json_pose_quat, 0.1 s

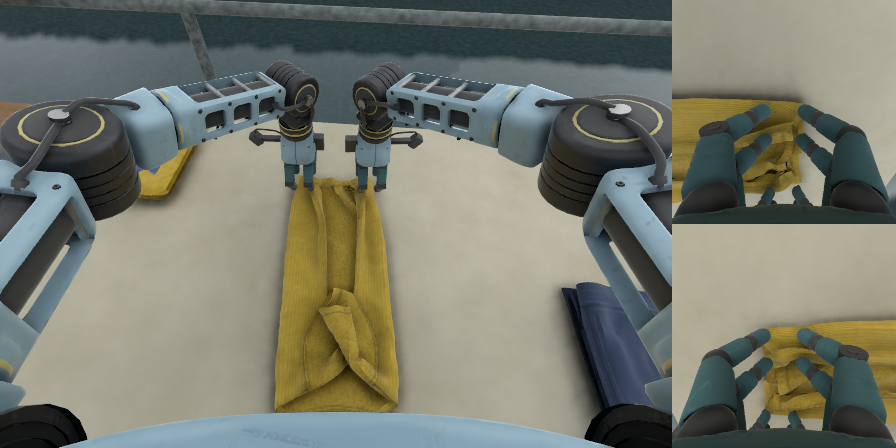R 580 -71 43, 3 0 -100, -100 -3 -3, 27, tips 19 -21 131, 19 21 131, -19 22 131, -19 -21 131. L 586 71 43, 3 0 -100, 100 -5 3, 27, tips 19 22 131, 19 -22 131, -19 -22 131, -19 22 131. Base. Head 0 57. Camera 125 0 574, 54 0 -84, 0 -100 0
{"right": {"position": [0.580, -0.071, 0.043], "rotation": [0.011, -0.718, 0.696, -0.014], "gripper": 0.027, "thumb": [0.019, -0.021, 0.131], "index": [0.019, 0.021, 0.131], "middle": [-0.019, 0.022, 0.131], "ring": [-0.019, -0.021, 0.131]}, "left": {"position": [0.586, 0.071, 0.043], "rotation": [0.011, 0.726, 0.688, 0.013], "gripper": 0.027, "thumb": [0.019, 0.022, 0.131], "index": [0.019, -0.022, 0.131], "middle": [-0.019, -0.022, 0.131], "ring": [-0.019, 0.022, 0.131]}, "base": [0.000, 0.000, 0.000], "head": [-0.001, 0.999]}

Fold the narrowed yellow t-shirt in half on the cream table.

{"right": {"position": [0.583, -0.071, 0.029], "rotation": [0.005, -0.718, 0.696, -0.007], "index": [0.019, 0.021, 0.132], "ring": [-0.019, -0.021, 0.132]}, "left": {"position": [0.587, 0.070, 0.029], "rotation": [0.005, 0.726, 0.688, 0.006], "thumb": [0.019, 0.021, 0.131]}}
